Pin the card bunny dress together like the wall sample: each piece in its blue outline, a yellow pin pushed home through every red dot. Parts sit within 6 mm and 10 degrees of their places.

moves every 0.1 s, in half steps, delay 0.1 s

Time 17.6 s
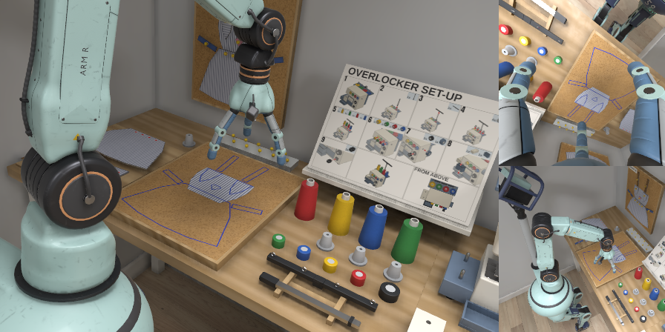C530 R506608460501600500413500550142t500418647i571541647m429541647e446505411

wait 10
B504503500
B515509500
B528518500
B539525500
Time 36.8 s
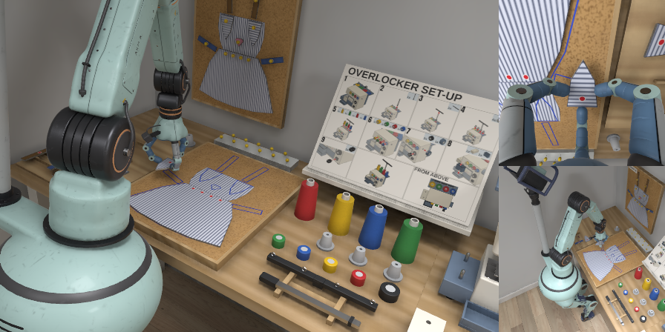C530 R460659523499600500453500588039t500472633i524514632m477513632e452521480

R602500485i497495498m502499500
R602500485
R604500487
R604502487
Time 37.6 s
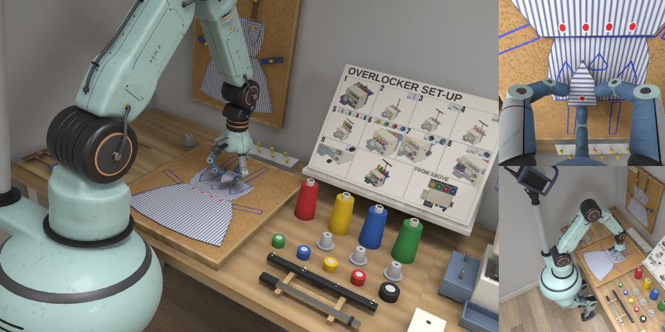C530 R503663517499600500453500588039t500472633i525514632m478513633e472528479

R521516499501498498500
hold
hold
hold
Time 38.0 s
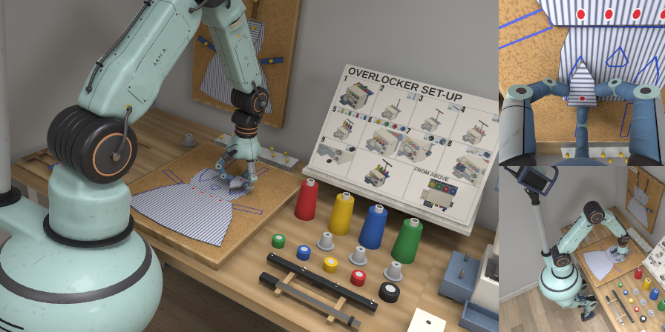C530 R506665516500600500452500588039t500472633i525514632m478513633e474529480

R500508500
R503514500
R504516501
R503514500
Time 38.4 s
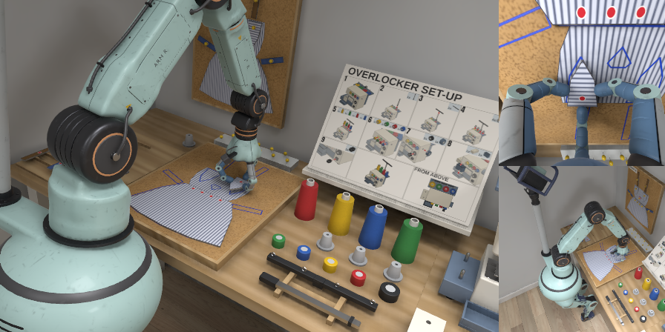C530 R506667516500600500452500588039t500472633i525514632m478513633e475531481

R503508500
Rt500503498i497497498m500499499
Rt500501499i499499499m500499500
Rt500499500i501501500m499500500
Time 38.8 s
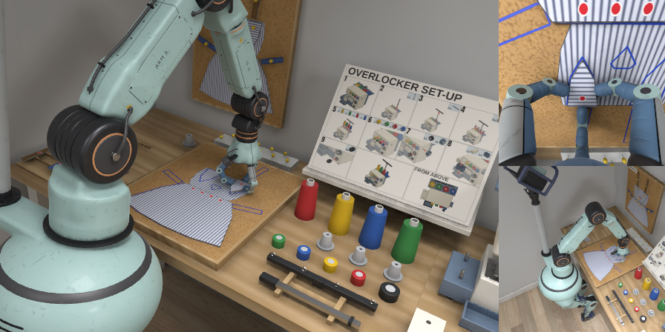C530 R506668516500600500452500588039t500472632i525514632m478513632e476532481

Rt500496500i503502500m497502500
Ri503502501
Ri501501500m496502500
R498496499t500497502i505503506m492504506
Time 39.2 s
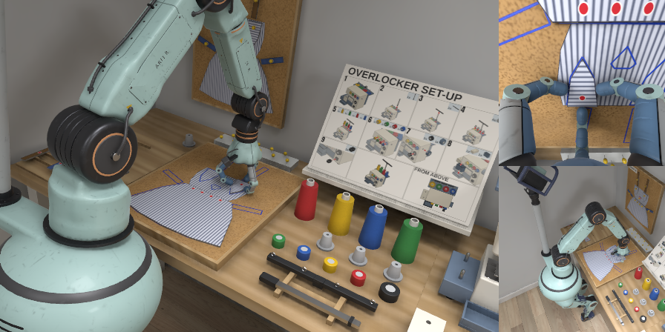C530 R506668516500600500452500588046t500468632i527516633m475515632e476532481

R498476496t500493510i512507514m486508514
R496456489t500488513m487507513
R492442468500498503500
R486442443502494507500t500494505
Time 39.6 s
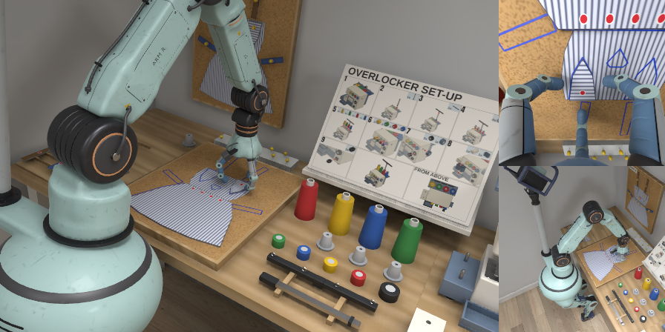C530 R505660513499600501451499587073t500458645i539523646m461523646e472526476

R481462417507488510500
R476486400511484516500
R475500395511482516500t500498500
R474502396512480514500
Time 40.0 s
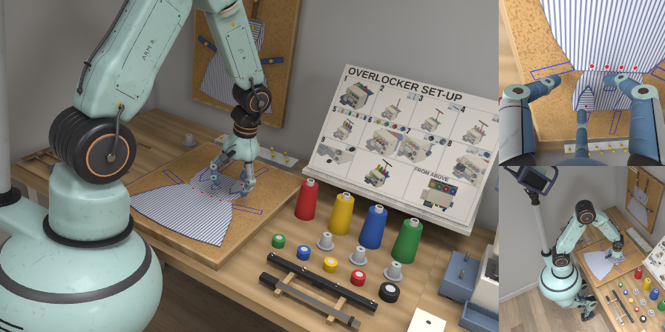C530 R500655493489599507443488581075t500456646i540523647m460523646e470518463

R473502398512482514500
R475502405510482513500
R482502425507486510500
R488502453505490506500
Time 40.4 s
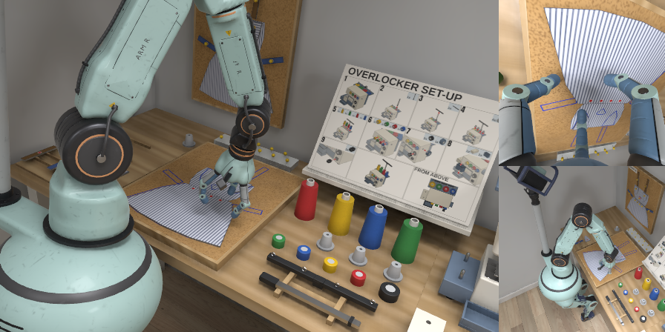C530 R495655473479597513435476572075t500454647i540523647m460523646e473516454

R493502477502494504500
hold
hold
hold
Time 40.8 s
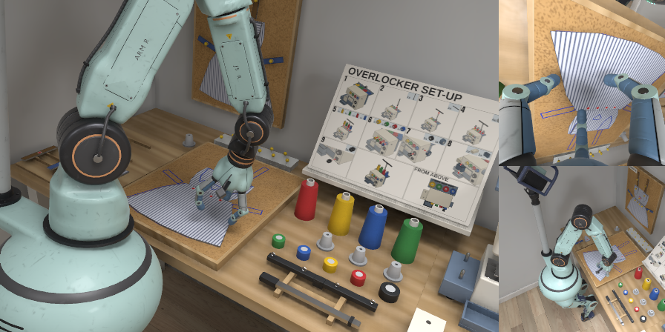C530 R494655470477596514434474571075t500454647i540523647m460523646e473516453

hold
R500516497
R500530497
R500532497
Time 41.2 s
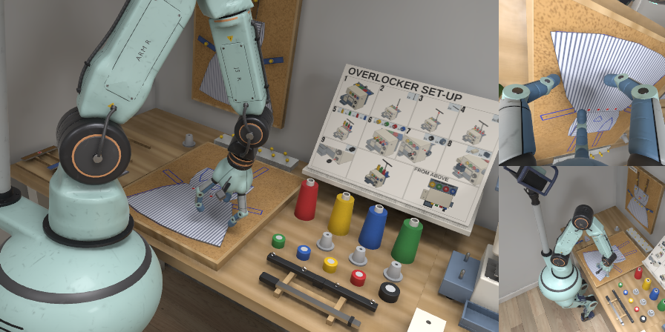C530 R494659470477596514434474571075t500454647i540523647m460523646e477518454

R498524499
R494514501
R489504504
R485502506
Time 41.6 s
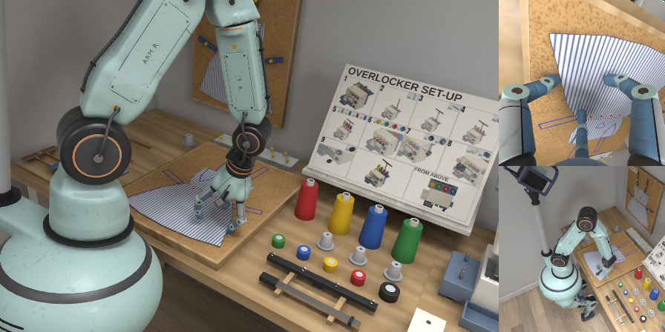C530 R493662470477596513434475571076t500454646i540523647m460523646e479519456

R485502506
R490502503
R494500501
R500488500
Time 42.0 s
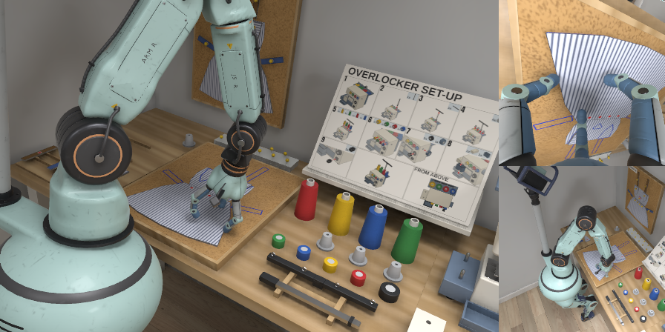C530 R491662470478597513434475571076t500454646i540523647m460523646e478519456

R504474498
R504466498
R501470498
R500482500
